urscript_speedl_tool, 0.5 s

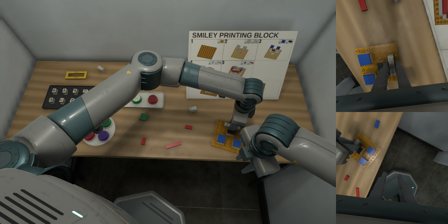R 226 714 186, -1 100 1, 25 1 -97, 34. L 250 850 384, 0 100 0, 31 0 95, 21. Base. Camera 878, -2 88 47, 100 3 0

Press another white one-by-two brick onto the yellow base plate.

speedl(in_tool([-0.008, -0.037, 0.011, 0.00, 0.00, 0.00]), a=5) # right
rq_move(188) # right
speedl(in_tool([0.159, 0.028, -0.077, -0.01, 0.10, 0.07]), a=5) # left
rq_move(212) # left
set_base([0.000, 0.000, 0.000])
